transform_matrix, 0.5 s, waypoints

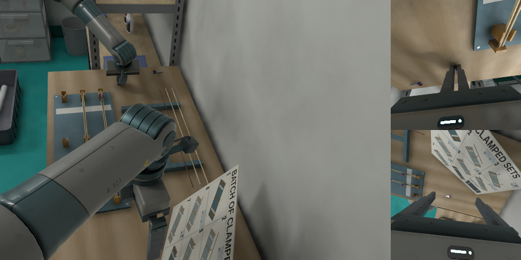R 396 -494 303, 0 0 -100, 0 -100 0, 128. L 580 342 16, 8 49 -87, -99 15 0, 10. Base. Camera 271 -829 917, 38 62 -69, 90 -41 14
right matrix: 1.000 0.001 -0.002 0.396 0.001 -1.000 0.002 -0.494 -0.002 -0.002 -1.000 0.303; gripper: 0.128
left matrix: -0.131 -0.988 0.076 0.580 -0.857 0.151 0.493 0.342 -0.499 -0.001 -0.867 0.016; gripper: 0.010
base: 0.000 0.000 0.000

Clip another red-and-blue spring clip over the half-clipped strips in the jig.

right matrix: 1.000 0.001 -0.001 0.396 0.001 -1.000 0.001 -0.493 -0.001 -0.001 -1.000 0.303
left matrix: -0.145 -0.988 0.046 0.551 -0.955 0.152 0.256 0.323 -0.260 -0.007 -0.966 0.076; gripper: 0.007
base: -0.001 0.000 0.000
